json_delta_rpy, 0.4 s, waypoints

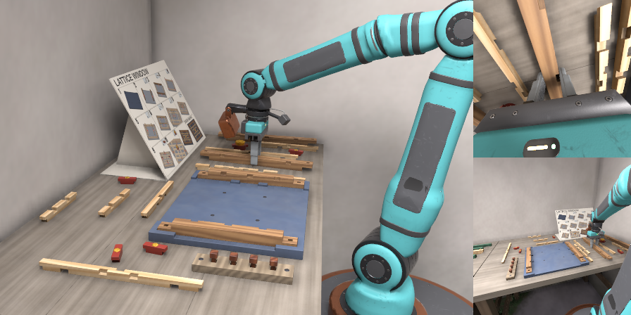R 417 -221 817, 0 0 -100, 18 98 0, 28. Camera 398 1089 1264, 5 -95 -32, -100 -7 4

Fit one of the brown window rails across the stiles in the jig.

{"arm": {"position": {"x": 0.0, "y": 0.0, "z": 20.0}, "grip": 0.00}}
